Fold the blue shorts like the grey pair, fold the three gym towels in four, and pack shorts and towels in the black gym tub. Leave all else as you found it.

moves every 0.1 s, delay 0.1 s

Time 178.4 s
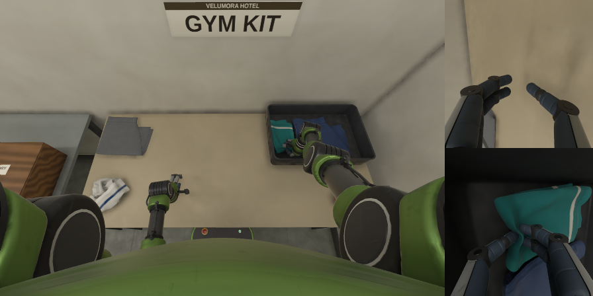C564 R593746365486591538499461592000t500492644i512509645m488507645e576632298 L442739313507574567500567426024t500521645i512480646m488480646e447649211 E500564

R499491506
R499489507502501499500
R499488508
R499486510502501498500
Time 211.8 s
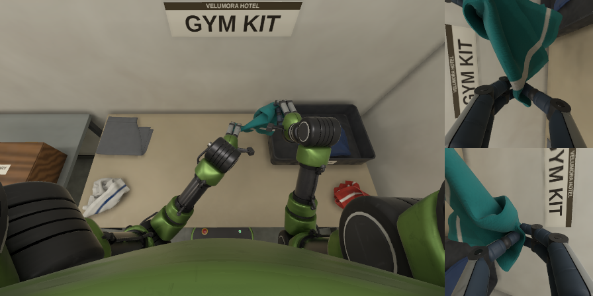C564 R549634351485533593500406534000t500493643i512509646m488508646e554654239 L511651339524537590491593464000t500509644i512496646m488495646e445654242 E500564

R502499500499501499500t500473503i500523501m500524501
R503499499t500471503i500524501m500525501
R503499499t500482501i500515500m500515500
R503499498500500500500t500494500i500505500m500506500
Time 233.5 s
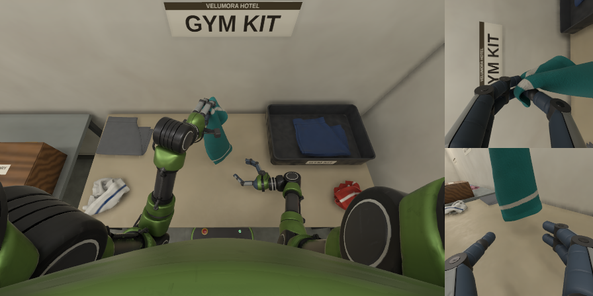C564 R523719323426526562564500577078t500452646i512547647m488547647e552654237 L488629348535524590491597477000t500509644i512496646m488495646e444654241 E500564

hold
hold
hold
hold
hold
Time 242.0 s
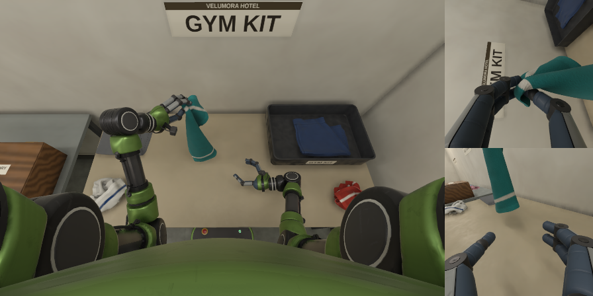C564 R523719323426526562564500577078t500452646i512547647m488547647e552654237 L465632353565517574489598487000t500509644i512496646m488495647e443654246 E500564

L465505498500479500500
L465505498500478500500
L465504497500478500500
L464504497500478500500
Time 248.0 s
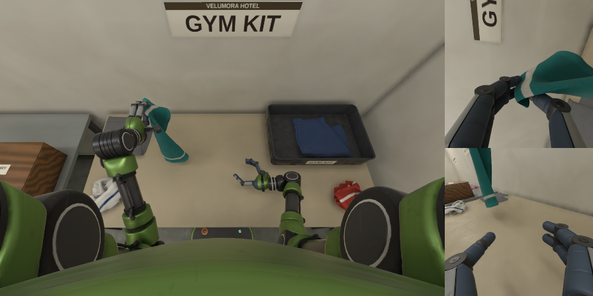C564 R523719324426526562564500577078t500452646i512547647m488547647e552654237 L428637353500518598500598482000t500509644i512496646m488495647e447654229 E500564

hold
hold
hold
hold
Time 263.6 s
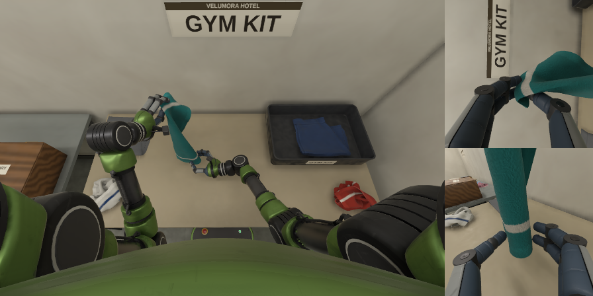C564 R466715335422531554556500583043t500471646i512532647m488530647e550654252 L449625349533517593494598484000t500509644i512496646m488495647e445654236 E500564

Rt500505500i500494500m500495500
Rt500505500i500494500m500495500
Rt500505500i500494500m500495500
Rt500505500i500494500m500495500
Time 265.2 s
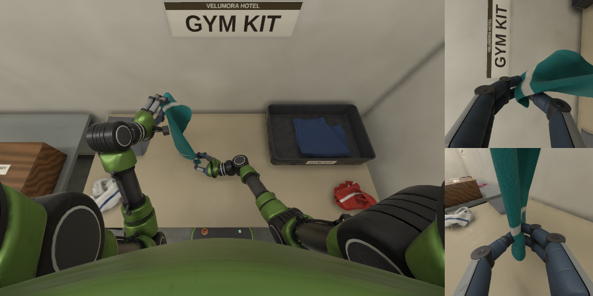C564 R466715335422531554556500583001t500491647i512509649m488510648e550654252 L449625349533517593494598484000t500509644i512496646m488495647e445654236 E500564

Ri500496498m500491499
Rt500512495i500491495m500493496
Rt500524488i500482491m500484491
Rt500534479i500474485m500476485
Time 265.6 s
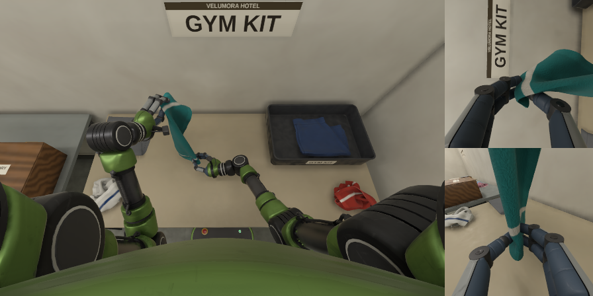C564 R466715335422531554556500583001t500489647i512507648m488506649e550654252 L449625349533517593494598484000t500509644i512496646m488495647e445654236 E500564

Rt500535477i500471484m500473484
Ri500472484m500474485
Rt500533478
hold
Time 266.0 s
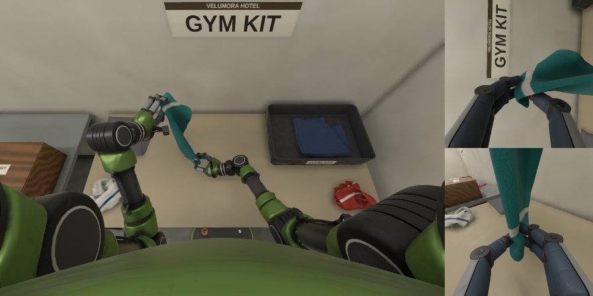C564 R466715335422531554556500583000t500492646i512505647m488506647e550654252 L449625349533517593494598484000t500509644i512496646m488495647e445654236 E500564

hold
hold
hold
hold
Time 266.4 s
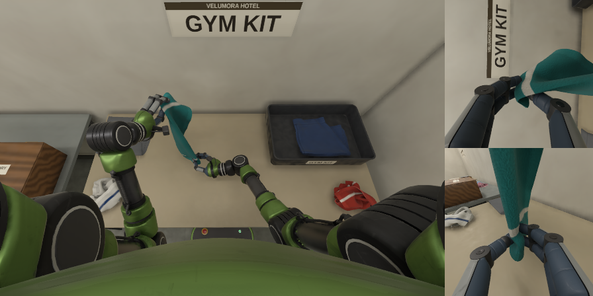C564 R466715335422531554556500583000t500492646i512505647m488506647e550654252 L449625349533517593494598484000t500509644i512496646m488495647e445654236 E500564

hold
hold
hold
hold
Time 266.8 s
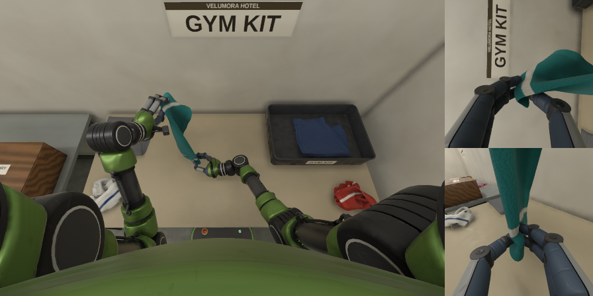C564 R466715335422531554556500583000t500492646i512505647m488506647e550654252 L449625349533517593494598484000t500509644i512496646m488495647e445654236 E500564

hold
hold
hold
hold
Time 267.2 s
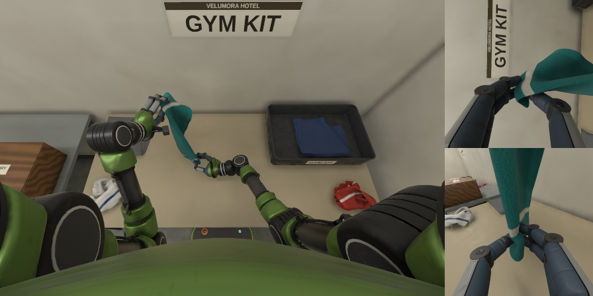C564 R466715335422531554556500583000t500492646i512505647m488506647e550654252 L449625349533517593494598484000t500509644i512496646m488495647e445654236 E500564

hold
hold
hold
hold
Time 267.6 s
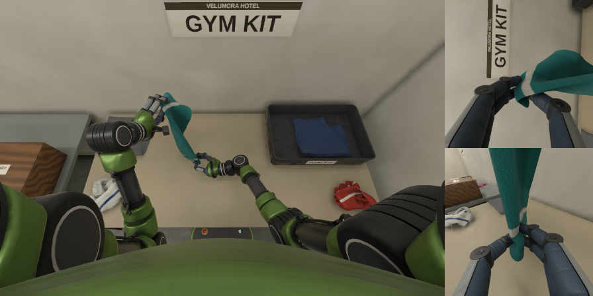C564 R466715335422531554556500583000t500492646i512505647m488506647e550654252 L449625349533517593494598484000t500509644i512496646m488495647e445654236 E500564

hold
hold
hold
hold
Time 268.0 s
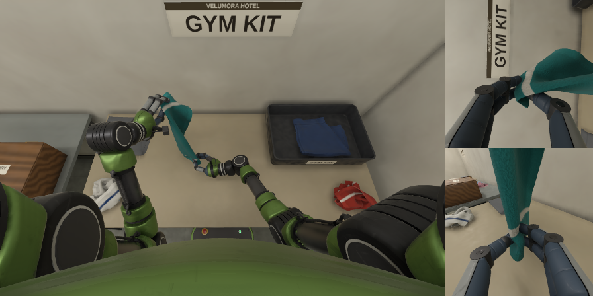C564 R466715335422531554556500583000t500492646i512505647m488506647e550654252 L449625349533517593494598484000t500509644i512496646m488495647e445654236 E500564

hold
hold
hold
hold
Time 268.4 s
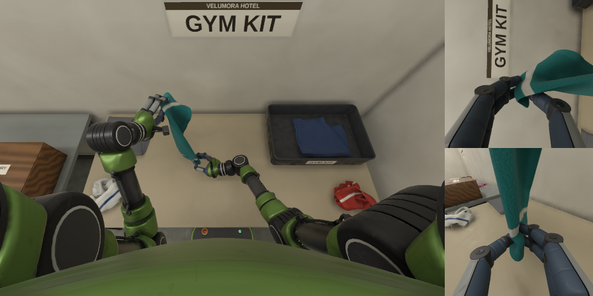C564 R466715335422531554556500583000t500492646i512505647m488506647e550654252 L449625349533517593494598484000t500509644i512496646m488495647e445654236 E500564

hold
hold
hold
hold
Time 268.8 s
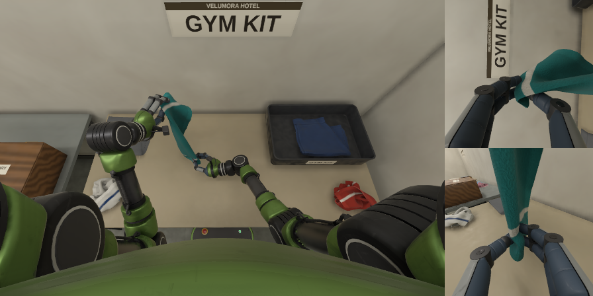C564 R466715335422531554556500583000t500492646i512505647m488506647e550654252 L449625349533517593494598484000t500509644i512496646m488495647e445654236 E500564

hold
hold
hold
hold
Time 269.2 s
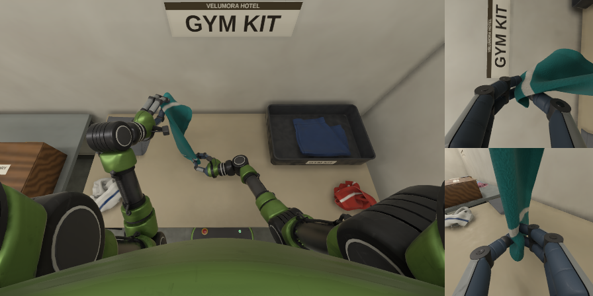C564 R466715335422531554556500583000t500492646i512505647m488506647e550654252 L449625349533517593494598484000t500509644i512496646m488495647e445654236 E500564

hold
hold
hold
hold
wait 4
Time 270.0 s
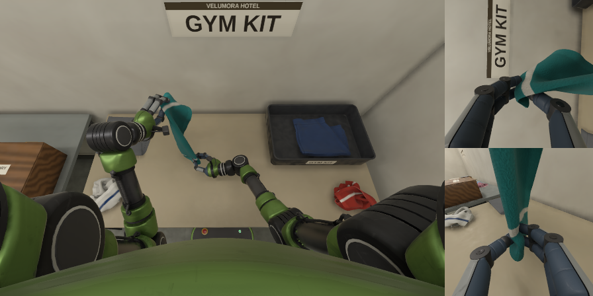C564 R466715335422531554556500583000t500492646i512505647m488506647e550654252 L449625349533517593494598484000t500509644i512496646m488495647e445654236 E500564

hold
R505500498501500499500 L502500498
R509501498501500498500 L503502497499500500500
R515502497501500496500 L504504496
R519502497502500495500 L506506495498499500500
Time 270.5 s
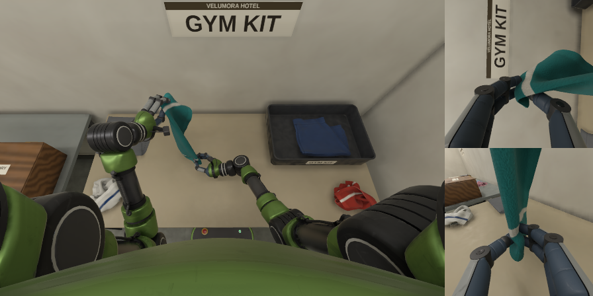C564 R468716335422532554556499583000t500492646i512505647m488506647e551654251 L450626349533518593494598483000t500509644i512496646m488495647e445654235 E500564

R525503495502500493500 L507508495497498501500
R530504495503500492500 L509510494497498501500
R535504495503500491500 L510513493496498501500
R539504495503500490500 L511515492496498500500
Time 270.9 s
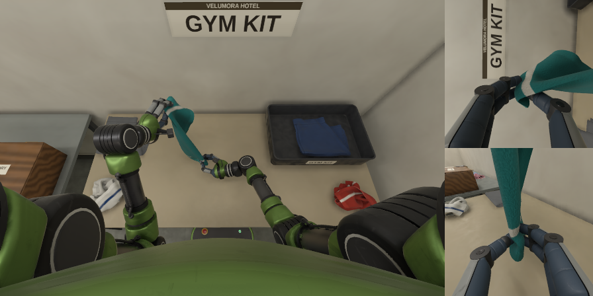C564 R477717334425537555556492583000t500492646i512505647m488506647e553654247 L452629348531521593494598480000t500509644i512496646m488495647e445654233 E500564

R543503494504501489500 L512517492495498500500
R546503494504501488500 L513519491495498500500
R547502493504500487500 L512521491495497501500
R547501494504500487500 L512522490495497501500
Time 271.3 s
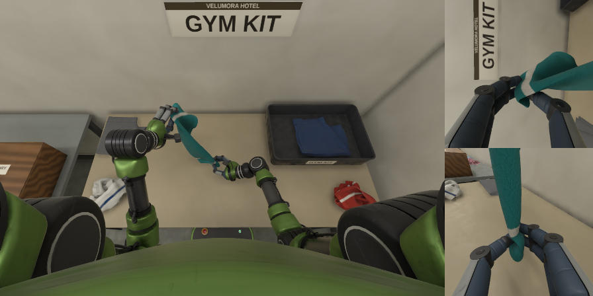C564 R491719332430544557554481582000t500492646i512505647m488506647e555654239 L456635345528526592494596474000t500509644i512496646m488495647e445654228 E500564

R547500495504500487500 L512523490494497501500
R547499495504501487500 L511523490494498501500
R548497495504501487500 L511524490494498500500
R547496494504500487500 L510525490495498500500
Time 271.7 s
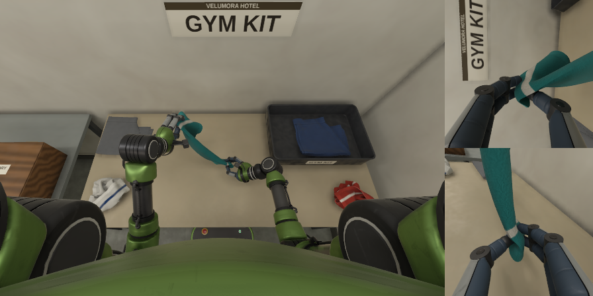C564 R508719331437551559551469581000t500492646i512506647m488506647e555654233 L460644342525533591494594468000t500509644i512496646m488495647e443653224 E500564

R547496495504500487500 L510527490495497500500
R547496495504500487500 L511528489495497501500
R547495495504501487500 L512529489495497501500
R547495495504501487500 L512530489495498501500
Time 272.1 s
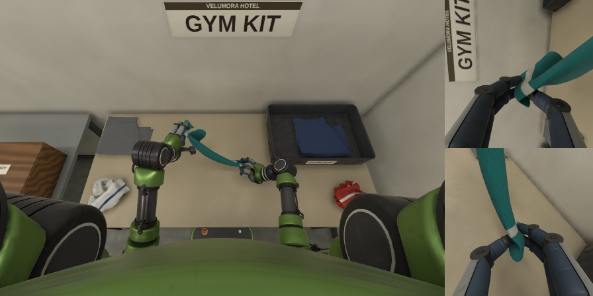C564 R524718330445557561545458579000t500492646i512506647m488506647e553653228 L463653339521538590495592462000t500509644i512497646m488495647e441652219 E500564

R547494495504500486500 L513531490494498500500
R548493496504500486500 L515533489494497500500
R548491496505500485500 L517535489494497501500
R547490496505501486500 L518537488494497501500
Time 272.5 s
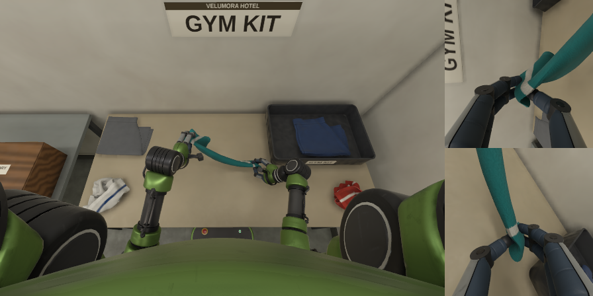C564 R541716328455562564538448577000t500493645i512506647m488506647e550653225 L468664336518544588496590456000t500509644i512497646m488495647e437651216 E500564

R547489495505500485500 L520537488494497501500
R546489495504500485500 L521538487494497500500
R545489495504500485500 L523538487494497500500
R544490496504501485500 L523538488493497500500
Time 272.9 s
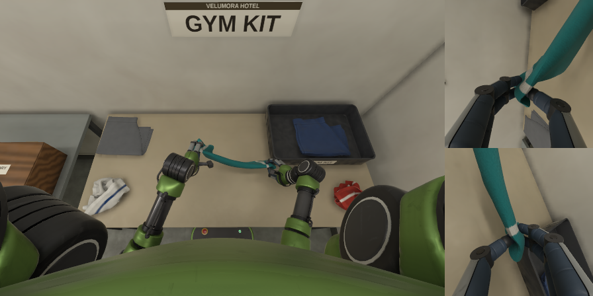C564 R558712327466565568528438573000t500493645i512506647m488506647e547652224 L475678332515550585497586450000t500509644i512497646m488495647e433650216 E500564

R543491495505501485500t500532479 L525537488493497501500
R541491495505501485500 L526536489493497501500
R539492495505500485500 L527534489494497501500
R536493495504500486500 L526532489494498500500
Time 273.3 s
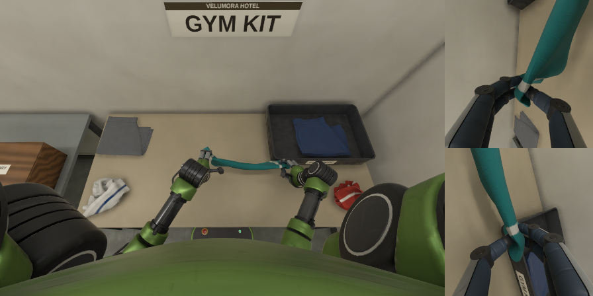C564 R573709326477566572517430569000t500493645i512506647m488506647e544652224 L484691328511557582498582443000t500509644i512497646m488495647e430651220 E500564

R532494496504500487500 L525529490495498500500
R528495496503501489500 L523526490495498500500
R523496496503501490500 L521521492496498500500
R519497496502501492500 L518518493496499500500
